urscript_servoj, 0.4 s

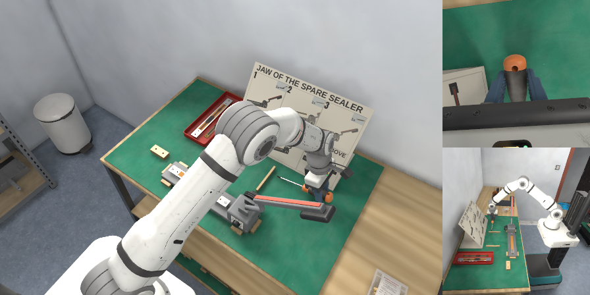R joints 17 52 86 -24 42 -84, 642 -240 57, -3 -28 -96, -100 8 1, 32. Torso joints 532. Base. Camera 31 -288 978, 51 36 -78, 55 -84 -3
servoj([0.2946, 0.9041, 1.4987, -0.4229, 0.7297, -1.4683])
rq_move(181)
set_torso([0.532])
set_base([0.000, 0.000, 0.0000])

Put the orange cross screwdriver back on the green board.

servoj([0.2471, 0.9751, 1.5065, -0.7032, 0.7155, -1.1842])
rq_move(188)
set_base([0.000, 0.000, -0.0001])
